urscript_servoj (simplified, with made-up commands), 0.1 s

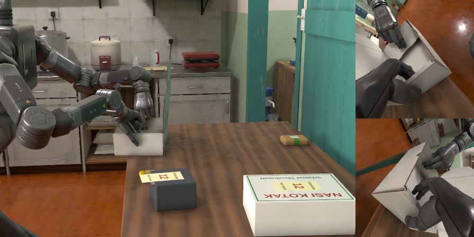R joints 41 43 -56 111 55 -50 -39, 461 -92 52, 47 0 -88, 9 99 5, 49, tips 14 16 124, 23 84 126, 6 77 125, -10 41 64, -22 39 58. L joints 47 33 -46 88 80 -74 -65, 487 116 48, 18 -3 -98, 11 99 -1, 7, tips 15 -37 124, 23 -59 124, 6 -57 125, -10 -43 55, -22 -42 51. Torso joints 307. Base. Camera 505 -1778 543, 6 97 -24, 100 -7 -1
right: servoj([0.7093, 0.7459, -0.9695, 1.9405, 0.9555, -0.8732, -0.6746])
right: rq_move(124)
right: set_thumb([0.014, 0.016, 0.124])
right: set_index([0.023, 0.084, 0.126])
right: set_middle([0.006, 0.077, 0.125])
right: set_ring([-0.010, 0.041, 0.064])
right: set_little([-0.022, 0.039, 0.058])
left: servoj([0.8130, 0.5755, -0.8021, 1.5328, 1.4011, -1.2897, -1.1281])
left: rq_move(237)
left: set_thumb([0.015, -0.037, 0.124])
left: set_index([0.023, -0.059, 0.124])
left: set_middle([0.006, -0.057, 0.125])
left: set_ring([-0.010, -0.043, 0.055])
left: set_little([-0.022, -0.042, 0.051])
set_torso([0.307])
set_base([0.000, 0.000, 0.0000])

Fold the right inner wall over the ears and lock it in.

right: servoj([0.7367, 0.6917, -0.9946, 1.9378, 0.8274, -0.9989, -0.5665])
right: rq_move(169)
right: set_thumb([0.017, 0.026, 0.123])
right: set_index([0.023, 0.081, 0.126])
right: set_middle([0.006, 0.073, 0.124])
right: set_ring([-0.010, 0.041, 0.062])
right: set_little([-0.021, 0.040, 0.057])
left: servoj([0.8097, 0.5724, -0.8079, 1.5198, 1.3955, -1.2889, -1.1307])
left: rq_move(255)
left: set_thumb([0.013, -0.043, 0.122])
left: set_middle([0.006, -0.053, 0.124])
left: set_ring([-0.011, -0.043, 0.056])
left: set_little([-0.022, -0.042, 0.050])
set_base([0.000, 0.000, 0.0003])
